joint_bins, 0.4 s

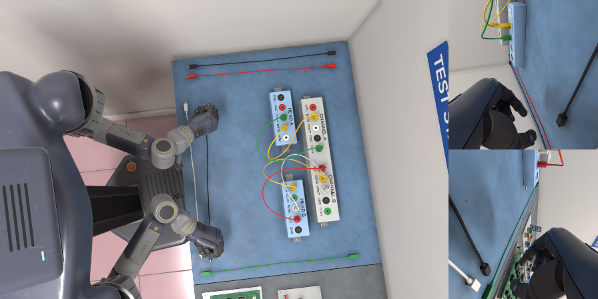R joints -14 -21 -34 111 -73 -101 28, 264 -213 890, -12 -78 -61, 99 -16 1, 12, tips 15 28 124, 15 66 125, 7 43 74, -10 40 66, -22 40 59. L joints -25 -23 -10 116 -62 -73 12, 347 232 892, 16 77 -62, -98 20 0, 12, tips 15 -28 125, 15 -66 125, 7 -44 74, -10 -40 66, -21 -39 59. Torso joints 645. Base. Camera 349 -27 2012, 2 11 -99, 97 -23 0

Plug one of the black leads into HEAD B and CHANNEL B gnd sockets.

130 132 127 117 128 124 132 32 128 128 128 128 128 128 128 128 128 128 128 128 128 128 128 126 127 125 116 114 128 139 31 128 128 128 128 128 128 128 128 128 128 128 128 128 128 128 128 128 128 128
